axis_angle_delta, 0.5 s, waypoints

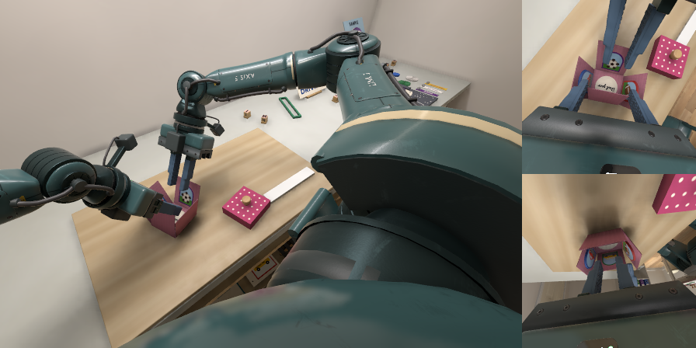R 443 -243 102, -8 56 -83, -99 -17 -1, 24. L 436 -186 89, 8 -50 -86, -99 -16 0, 72. Base. Head -54 45. Camera 78 -65 483, 42 -57 -70, -80 -59 0

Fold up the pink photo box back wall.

right position: -8.5 -7.7 -0.2; rotation: -0.44 0.00 -0.90 6.0; gripper: 4.0
left position: 0.2 -1.4 -1.4; rotation: 0.93 0.36 -0.02 0.5; gripper: 6.7
base: 0.0 0.0 0.0
